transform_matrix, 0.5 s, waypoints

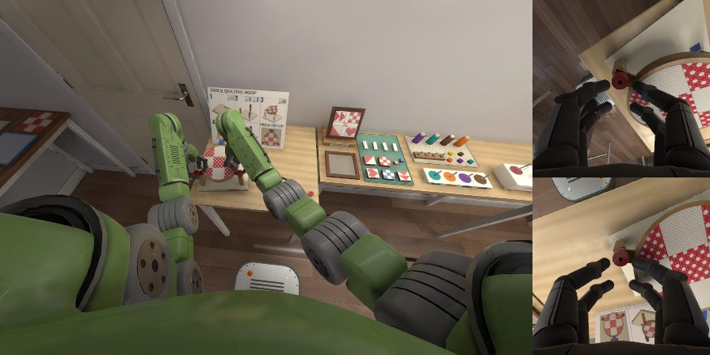R 535 167 1004, 2 -1 -100, 26 97 0, 29, tips 19 -23 146, 18 23 146, -18 19 145, -18 -19 145. L 489 351 1003, -4 -10 -99, 87 -50 1, 31, tips 18 23 146, 18 -24 147, -18 -22 146, -18 22 146. Base. Camera 102 9 1663, 51 5 -86, 10 -99 0
right matrix: -0.965 0.262 0.018 0.535 0.262 0.965 -0.007 0.167 -0.020 -0.002 -1.000 1.004; gripper: 0.029; thumb: 0.019 -0.023 0.146; index: 0.018 0.023 0.146; middle: -0.018 0.019 0.145; ring: -0.018 -0.019 0.145
left matrix: 0.497 0.867 -0.044 0.489 0.861 -0.499 -0.100 0.351 -0.108 0.012 -0.994 1.003; gripper: 0.031; thumb: 0.018 0.023 0.146; index: 0.018 -0.024 0.147; middle: -0.018 -0.022 0.146; ring: -0.018 0.022 0.146
base: 0.000 0.000 0.000

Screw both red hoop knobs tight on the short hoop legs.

right matrix: -0.694 -0.719 0.012 0.531 -0.719 0.695 0.008 0.184 -0.014 -0.003 -1.000 1.005; gripper: 0.031; thumb: 0.019 -0.024 0.146; middle: -0.018 0.023 0.146; ring: -0.018 -0.023 0.147
left matrix: -0.404 0.909 0.103 0.504 0.885 0.417 -0.209 0.352 -0.232 0.007 -0.973 0.993; thumb: 0.018 0.023 0.147; middle: -0.018 -0.023 0.147; ring: -0.018 0.023 0.146
